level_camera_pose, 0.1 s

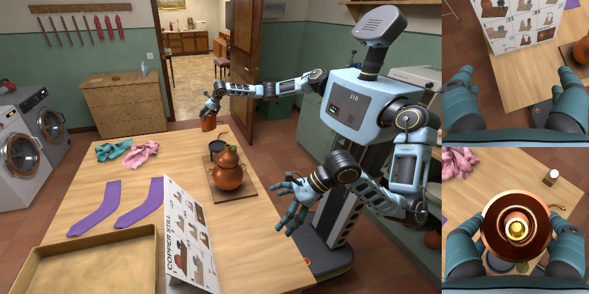R -91 577 1206, -36 87 34, 67 -1 74, 95, tips 19 -54 131, 19 57 132, -19 55 131, -19 -52 131. L 169 525 420, -60 80 6, 8 -1 100, 112, tips 19 74 127, 19 -73 127, -19 -73 127, -19 73 127. Base. Camera 867, -1 57 82, 100 2 0
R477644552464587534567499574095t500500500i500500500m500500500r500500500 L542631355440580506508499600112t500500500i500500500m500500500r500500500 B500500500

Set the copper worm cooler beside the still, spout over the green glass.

R477644552464587533567499574080t500525501i501461500m500460498r500539497 L542631355440580505508499600111 B502548489
